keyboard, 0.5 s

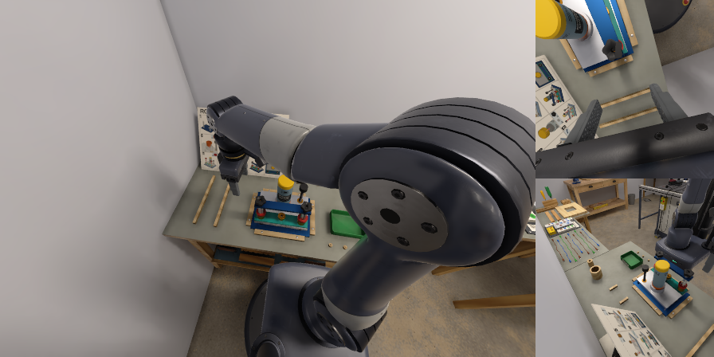R -84 439 331, 0 100 0, -23 0 -97, 70. Base. Head 9 52. Camera 707, 0 79 62, 100 0 0

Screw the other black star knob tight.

esc
